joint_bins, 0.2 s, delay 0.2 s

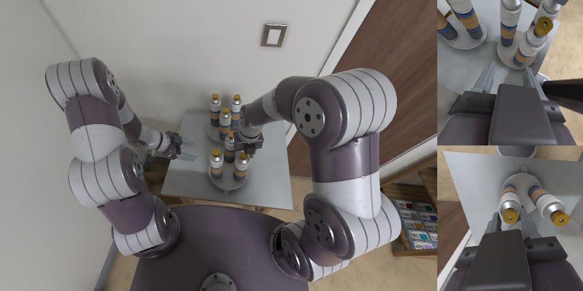R joints -25 11 22 111 0 36 -168, 363 -49 243, 0 -1 -100, -24 97 -1, 44. L joints 25 22 25 121 -106 -47 15, 377 164 207, 24 -66 -71, -94 -34 -1, 62. Torso joints 794. Base. Camera 12 9 837, 54 6 -84, 12 -99 0

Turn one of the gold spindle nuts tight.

127 127 129 128 127 127 213 65 128 128 128 128 128 128 128 168 128 128 128 128
